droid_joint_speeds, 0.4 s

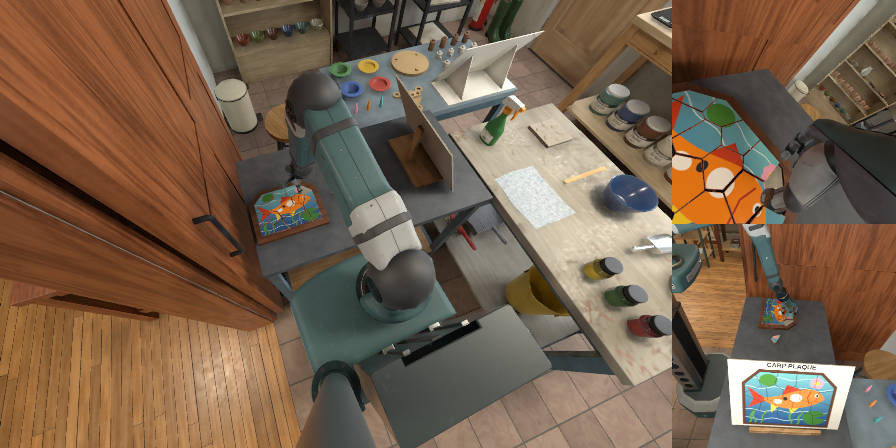R joints -4 64 100 -13 0, 603 58 59, -13 -1 -99, 99 7 -13, 30, tips 15 15 124, 15 77 125, 7 44 71. Torso joints 847. Base. Camera -4 149 937, 40 -17 -90, -40 -92 0

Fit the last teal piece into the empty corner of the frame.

[0.38, -0.10, 0.49, -0.55, 0.12, 0.65, 0.000, -0.008, 0.000, 0.000, 0.009, 0.000, -0.002, 0.000, 0.011, 0.000, 0.000, 0.000, 0.000]
